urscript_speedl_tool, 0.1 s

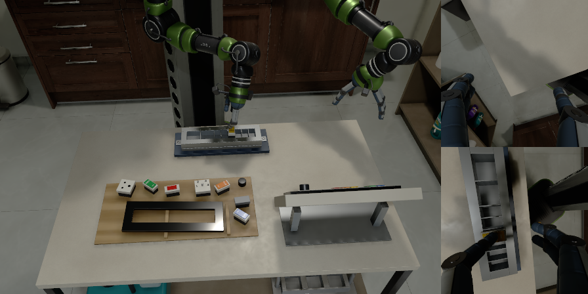R 16 864 981, -22 96 16, -2 -17 98, 56, tips 0 -37 145, 12 36 147, -12 36 147. L 434 804 950, 0 100 0, -90 0 43, 126, tips 0 75 145, 12 -74 147, -12 -74 147. Base. Camera 1762, -1 72 70, 100 2 0

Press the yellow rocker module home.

speedl(in_tool([-0.001, -0.011, 0.052, 0.00, 0.00, 0.00]), a=5) # right
rq_move(139) # right
set_thumb([0.000, 0.000, 0.000]) # right
set_index([0.000, 0.000, 0.000]) # right
set_middle([0.000, 0.000, 0.000]) # right
speedl(in_tool([-0.002, 0.003, -0.003, 0.00, 0.00, 0.00]), a=5) # left
rq_move(0) # left
set_thumb([0.000, 0.000, 0.000]) # left
set_index([0.000, 0.000, 0.000]) # left
set_middle([0.000, 0.000, 0.000]) # left
set_base([0.000, 0.000, 0.00])
